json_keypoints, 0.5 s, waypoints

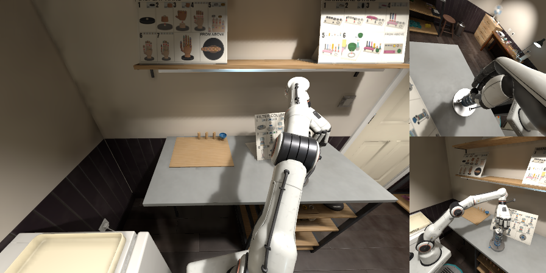R 495 -483 1114, -1 -2 -100, -87 -49 2, 17, tips 21 47 177, 34 85 178, 9 87 179, -14 57 94, -30 56 84. Base. Camera 29 139 1553, 81 -14 -57, -17 -99 0
{"arm": {"points": [495.8, -480.3, 1233.7, 511.1, -473.8, 1113.5, 478.6, -491.9, 1114.1], "thumb": [20.9, 47.3, 176.6], "index": [33.6, 84.9, 178.3], "middle": [9.1, 86.6, 178.6], "ring": [-14.2, 56.6, 94.2], "little": [-30.3, 55.8, 84.4]}, "base": [0.0, 0.0, 0.000]}

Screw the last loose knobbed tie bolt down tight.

{"arm": {"points": [497.0, -480.6, 1234.8, 511.0, -473.6, 1114.5, 479.4, -490.2, 1115.2], "thumb": [21.2, 47.9, 176.5], "index": [33.7, 86.2, 177.4], "middle": [9.0, 84.9, 178.2], "ring": [-14.3, 56.7, 94.3], "little": [-30.6, 55.9, 83.9]}, "base": [0.1, 0.1, 0.000]}
